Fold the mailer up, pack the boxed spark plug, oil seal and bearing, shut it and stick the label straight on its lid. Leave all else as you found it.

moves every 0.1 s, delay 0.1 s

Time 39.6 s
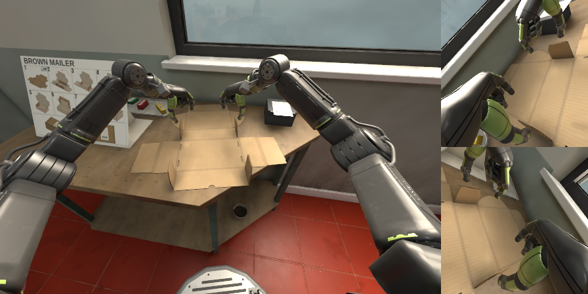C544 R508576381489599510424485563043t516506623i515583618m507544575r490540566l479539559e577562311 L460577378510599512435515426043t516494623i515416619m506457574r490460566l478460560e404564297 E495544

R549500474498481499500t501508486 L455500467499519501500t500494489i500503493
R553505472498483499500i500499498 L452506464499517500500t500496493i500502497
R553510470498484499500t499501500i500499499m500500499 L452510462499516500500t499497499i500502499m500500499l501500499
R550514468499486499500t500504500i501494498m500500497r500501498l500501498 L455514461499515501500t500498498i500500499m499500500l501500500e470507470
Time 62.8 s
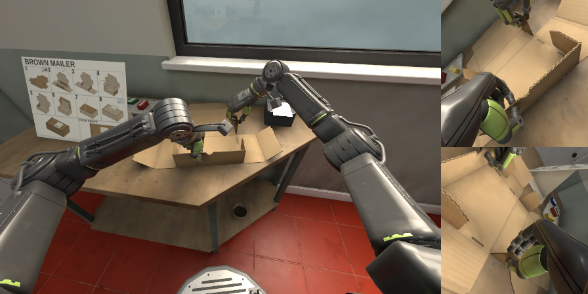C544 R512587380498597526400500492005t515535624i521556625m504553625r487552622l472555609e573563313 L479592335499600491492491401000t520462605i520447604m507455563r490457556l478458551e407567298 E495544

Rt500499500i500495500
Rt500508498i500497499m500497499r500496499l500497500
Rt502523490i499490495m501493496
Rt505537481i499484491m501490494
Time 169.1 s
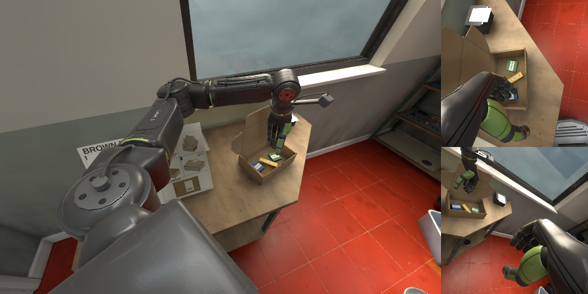C546 R604551265501598518508482598038t515521624i521573625m504573625r488574622l472576609e613549169 L548595345493590457452459422063t515492625i521414626m504414625r488414622l472411609e465555350 E546546

L484455486509535481500
L482456487512533482500
L482459488514529484500e470498496
Re500499502 L483463488516526485500e474501494
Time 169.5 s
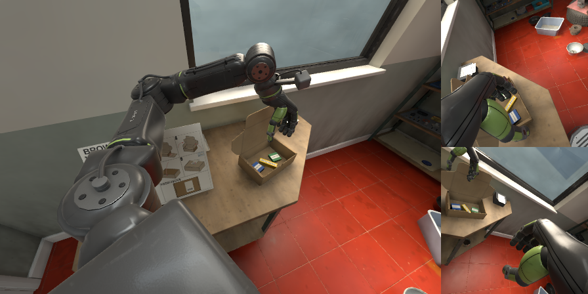C546 R604551265501598518508482598038t515521624i521573625m504573625r488574622l472576609e613548169 L541576340500597474412488454063t515492625i521414626m504414625r488414622l472411609e449552350 E546546

L484469488516522487500
L486474490514518490500
L488481492512514493500
L491486494509510494500
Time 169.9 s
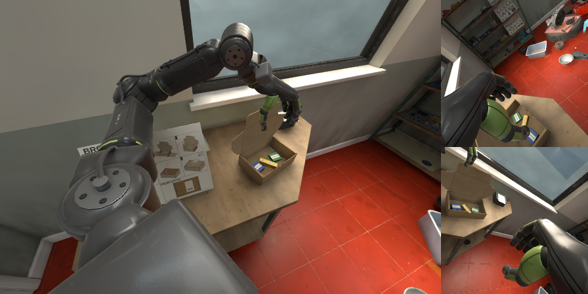C546 R604551265501598518508482598038t515521624i521573625m504573625r488574622l472576609e614548169 L536563336513599495402512484063t515492625i521414626m504414625r488414622l472411609e439551348 E546546

L494491495505506496500
L497496497502503499500
hold
hold
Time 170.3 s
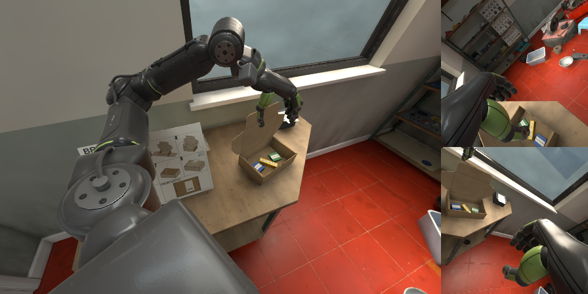C546 R604551265501598518508482598038t515521624i521573625m504573625r488574622l472576609e614548169 L534560335517598501402517493063t515492625i521414626m504414625r488414622l472411609e435551346 E546546

hold
hold
hold
L500498498
hold
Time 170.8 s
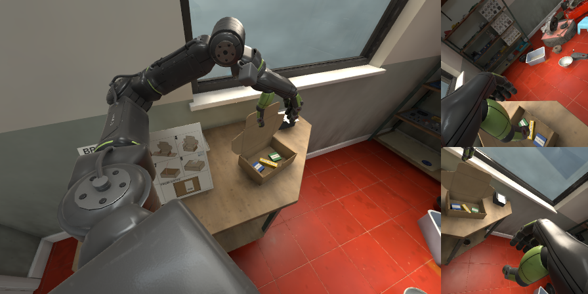C546 R604551265501598518508482598038t515521624i521573625m504573625r488574622l472576609e613548169 L534560335517599501402517493063t515492625i521414626m504414625r488414622l472411609e435551346 E546546

L499499499
hold
hold
B501498502
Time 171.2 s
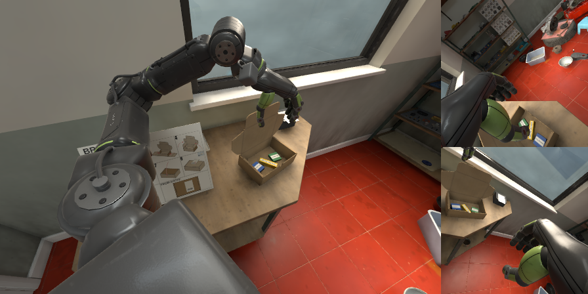C546 R604551265501598518508482598038t515521624i521573625m504573625r488574622l472576609e613548169 L534560335517599501402517493063t515492625i521414626m504414625r488414622l472411609e436551346 E546546

B502494508
B505489516
L502499498 B507483524
B510478531
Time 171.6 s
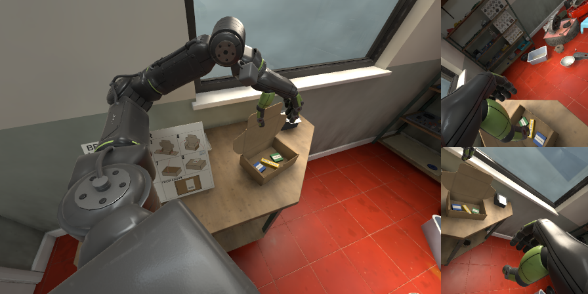C546 R604550265502598518508482598038t515521624i521573625m504573625r488574622l472576609e613548168 L534560335517598501402517493063t515492625i521414626m504414625r488414622l472411609e437551347 E546546

B512473538
B514468544
B516464550
B518460556
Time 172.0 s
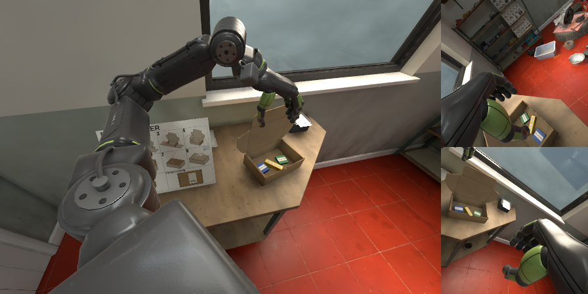C546 R604551265501598518508482598038t515521624i521573625m504573625r488574622l472576609e611548168 L534560335517599501402517493063t515492625i521414626m504414625r488414622l472411609e437551348 E546546

B521456563
B523453568
B524450571
B525448574
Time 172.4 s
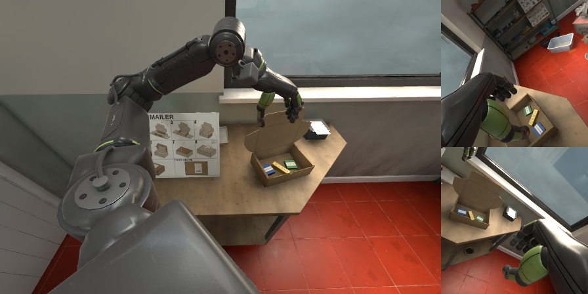C546 R604551265501598518508482598038t515521624i521573625m504573625r488574622l472576609e610548168 L534560335517599501402517493063t515492625i521414626m504414625r488414622l472411609e437551350 E546546

B526445578
B527444581
B528443582
B529442583
